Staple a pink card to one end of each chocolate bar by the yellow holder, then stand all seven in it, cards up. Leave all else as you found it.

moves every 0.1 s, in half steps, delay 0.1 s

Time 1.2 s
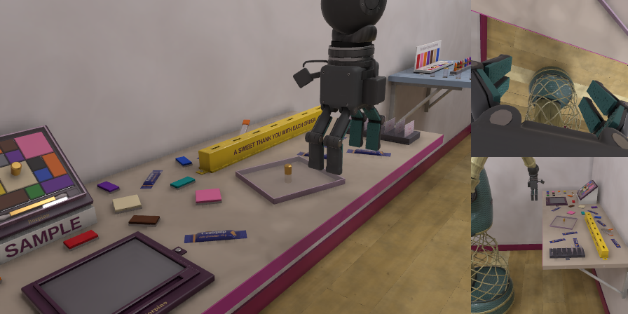C520 R541558399500600501568499573112e619411422

hold
B500500503
B500500511
B500500522
R499500498 B500500533
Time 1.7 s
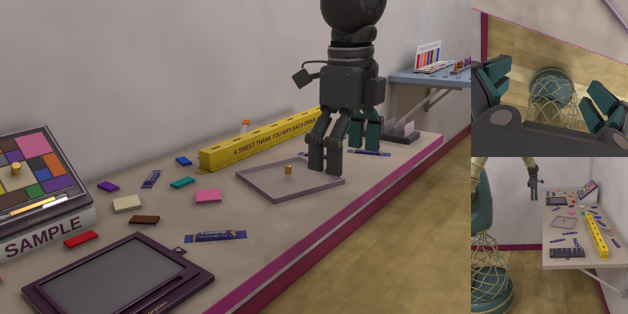C520 R540558397500600501567500575112e618411422

B500500542
R499500498 B500500551
R499500498 B500500560
B500500567
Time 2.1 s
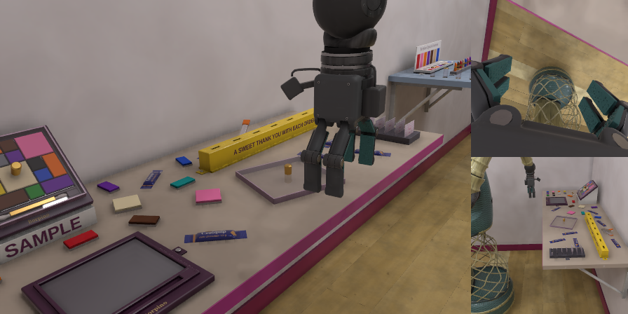C520 R534558379500600501556500583112e609411415

R499500498 B500500573
B500500576
B500500578
B500500580
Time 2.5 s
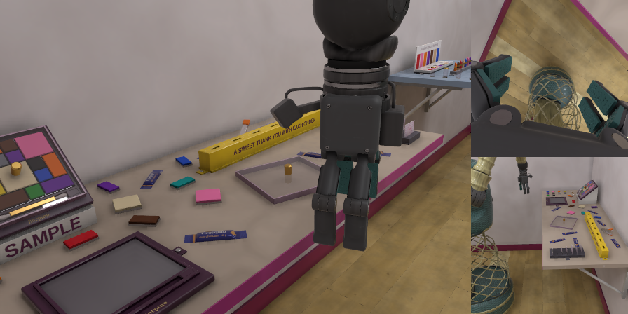C520 R529558350500600501536499593112e595411402

R501500497 B500500580
B500500578
B500500575
B500500568
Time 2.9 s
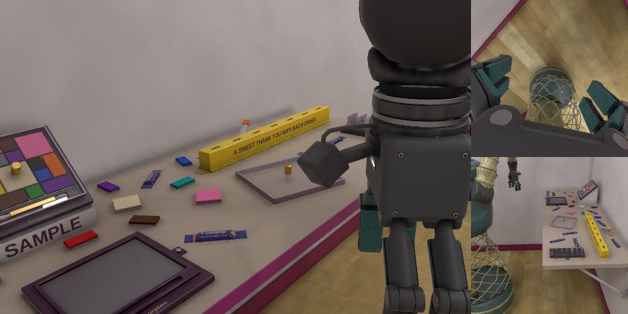C520 R532558318500600501513499599112e583411384

B500500563
B500500555
R499500503 B500500546
B500500537
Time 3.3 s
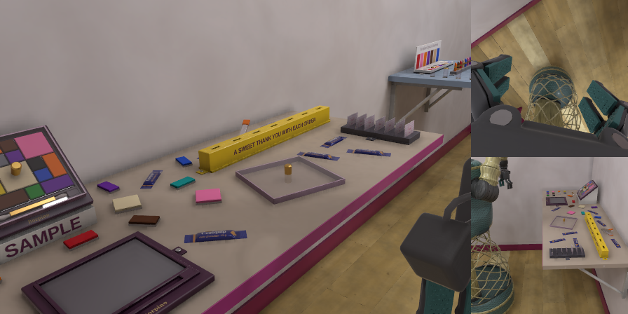C520 R539558294500600501495499600112e578411368

B500500527
B500500516
R499498503 B501500506
B509500500
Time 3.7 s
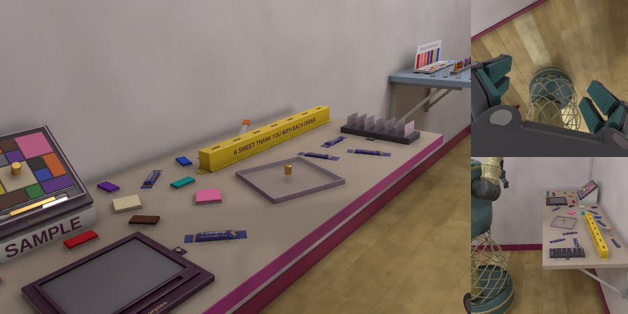C520 R543558286499600501488499599112e576411360

B521500499
B533500499
B544500500
B552500500
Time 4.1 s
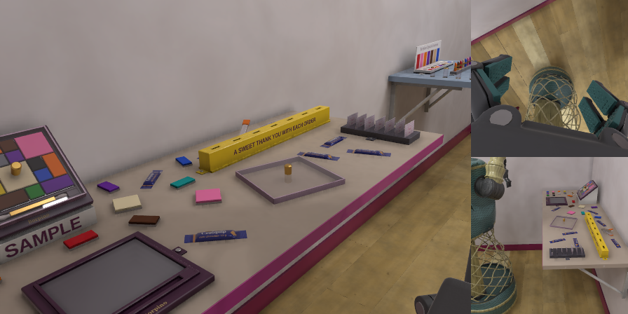C520 R532558285499600501488499599112e568411360

R500500500 B559500500
B563500500
B564500500
B561500500
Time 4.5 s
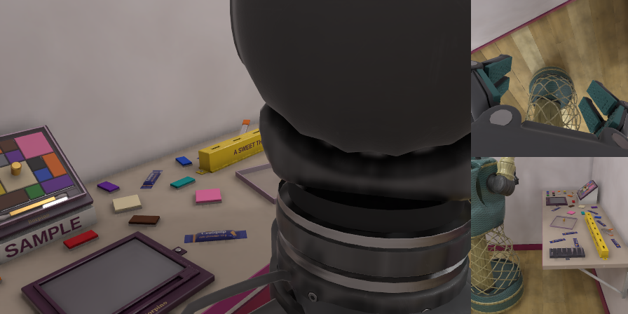C520 R507558282499600500488499599112e543411357

B555500500
B547500500
B537500500
B525500500
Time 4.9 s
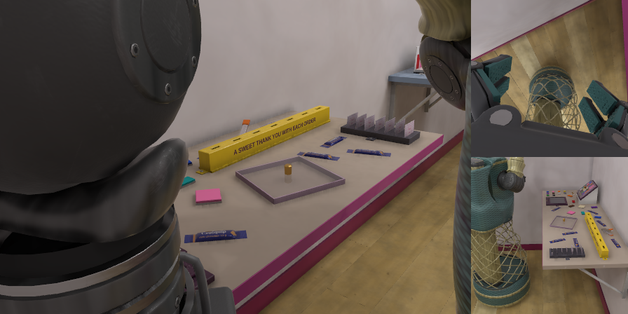C520 R484558279500600501488499599112e520411354

B512500500
B503500497
B500500490
B500500482
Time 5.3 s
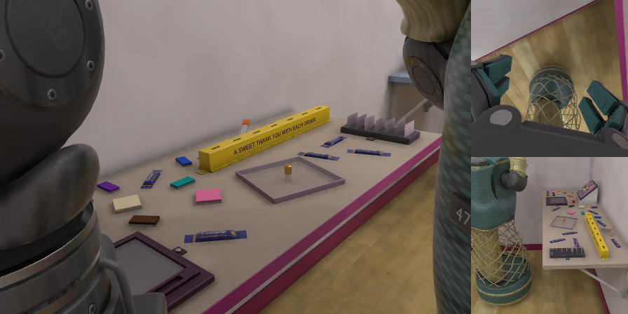C520 R480558280500600501489499599112e513411353

B500500474
R499500503 B499500466
B499500459
B500500452
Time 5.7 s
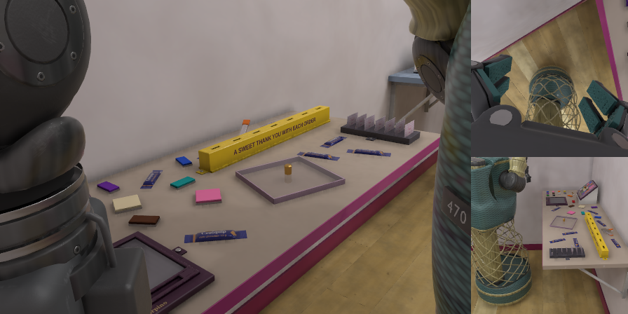C520 R475558290500600501498499600112e514411360

B500500446
B500500439
B500500434
R501500502 B500500429
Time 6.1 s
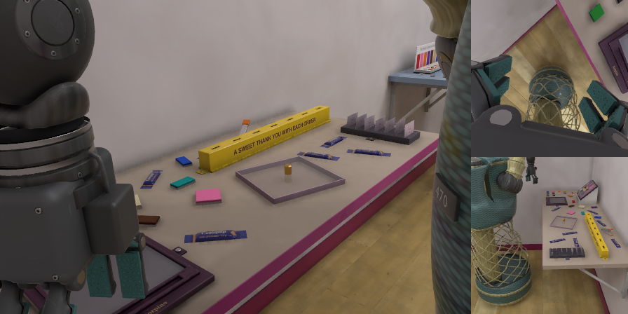C520 R469558312500600501514499599112e519411373

B500500425
B500500422
B500500420
B500500418
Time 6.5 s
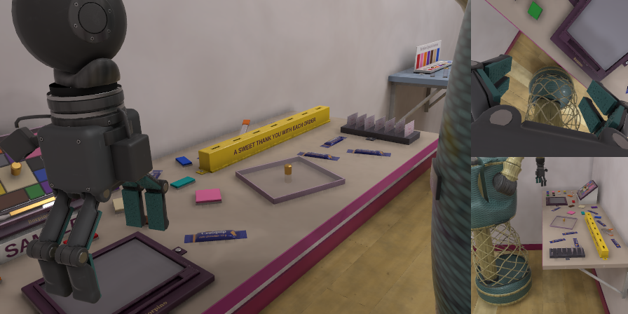C520 R467558348500600501539499592112e532411395

R500498500 B500500416
B500500415
B500500416
B500500419
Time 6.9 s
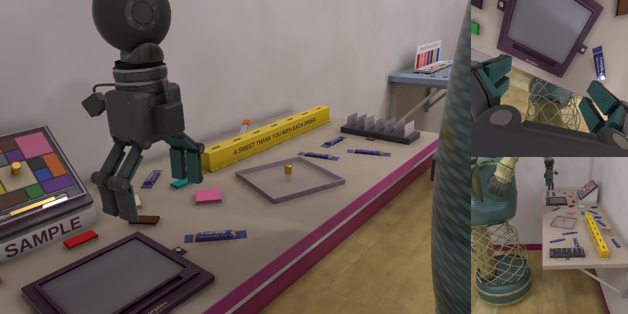C520 R473558381500600501561500579112e549411411

B500500422
B500500424
B500500428
B500500431
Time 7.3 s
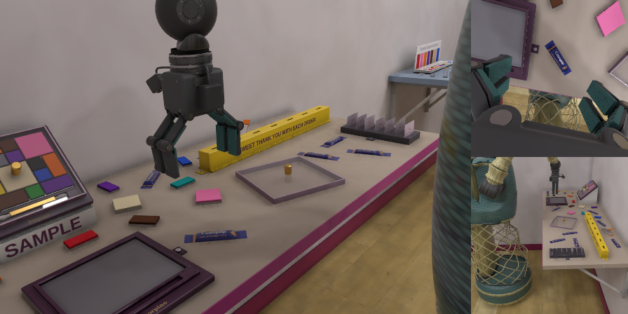C520 R487558409500600501578500563112e567411421

B500500437
R499500498 B500500443
B500500449
B500500456
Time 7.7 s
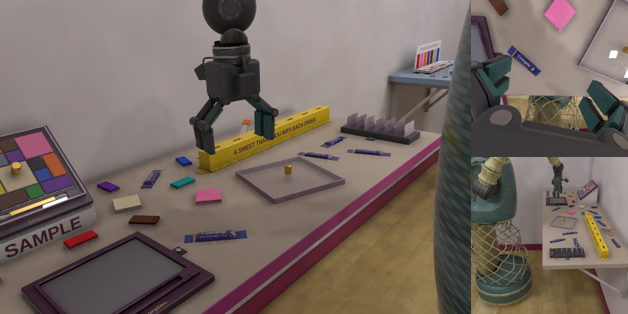C520 R499558426500600500587500550112e579411424

B500500464
R497500499 B500500471
B500500479
B500500486
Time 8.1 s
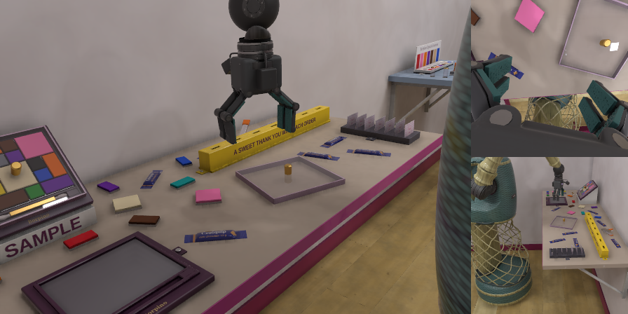C520 R509558436500600500591500541112e589411426

R499500498
hold
hold
hold
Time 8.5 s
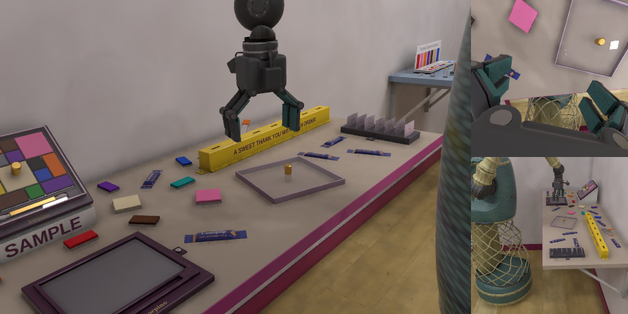C520 R510558437500600501592499539112e591411426

hold
hold
Re511508526
Re522516552
R501500502e526520563
